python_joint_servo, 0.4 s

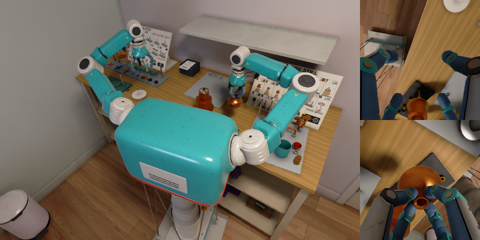R joints 97 48 -68 100 -76 97 97, 433 -127 1090, 0 -1 -100, -92 38 -1, 15, tips 0 -13 123, 15 0 124, 0 15 124, -13 0 123. L joints 80 83 -43 103 -70 115 100, 394 382 1177, 0 0 -100, 57 82 0, 80, tips 0 47 123, 47 0 123, 0 -46 123, -47 0 123. Torso joints 451. Base. Camera -469 -287 1798, 63 35 -70, 41 -91 -8
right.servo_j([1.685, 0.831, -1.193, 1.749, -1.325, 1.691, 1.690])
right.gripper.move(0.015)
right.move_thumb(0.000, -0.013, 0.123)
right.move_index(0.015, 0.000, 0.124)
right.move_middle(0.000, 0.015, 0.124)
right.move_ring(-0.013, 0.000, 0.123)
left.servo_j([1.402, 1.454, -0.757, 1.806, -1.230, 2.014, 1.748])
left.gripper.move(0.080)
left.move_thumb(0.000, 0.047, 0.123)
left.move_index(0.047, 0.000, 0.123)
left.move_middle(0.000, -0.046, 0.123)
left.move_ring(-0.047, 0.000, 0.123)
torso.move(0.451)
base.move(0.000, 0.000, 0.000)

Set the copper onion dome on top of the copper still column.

right.servo_j([1.850, 0.590, -1.177, 1.457, -1.272, 1.769, 1.700])
right.gripper.move(0.001)
right.move_thumb(0.000, -0.001, 0.117)
right.move_index(-0.004, 0.000, 0.114)
right.move_middle(0.001, -0.004, 0.114)
right.move_ring(0.001, 0.000, 0.115)
left.servo_j([1.401, 1.455, -0.757, 1.806, -1.229, 2.013, 1.747])
left.move_middle(0.000, -0.047, 0.123)
left.move_ring(-0.046, 0.000, 0.123)
